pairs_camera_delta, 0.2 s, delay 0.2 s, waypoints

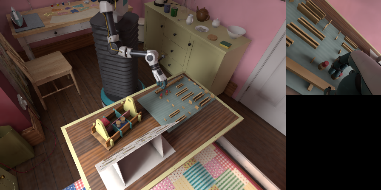R 130 -72 1269, -3 68 74, 64 58 -50, 31, tips 14 24 125, 23 69 125, 6 70 126, -10 40 66, -21 39 60. Base. Camera 966, 3 -67 -74

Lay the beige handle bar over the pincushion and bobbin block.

position x=+1 y=+24 z=+26 rotation rx=+0.3 ry=+0.2 rz=+0.0 grip=+1 thumb thumb_x=+0 thumb_y=+0 thumb_z=+0 index index_x=+0 index_y=+0 index_z=+1 middle middle_x=+0 middle_y=+0 middle_z=+0 ring ring_x=+0 ring_y=+0 ring_z=-1 little little_x=+0 little_y=+0 little_z=+0 | base forward=+0 left=+0 turn_left=+0.0
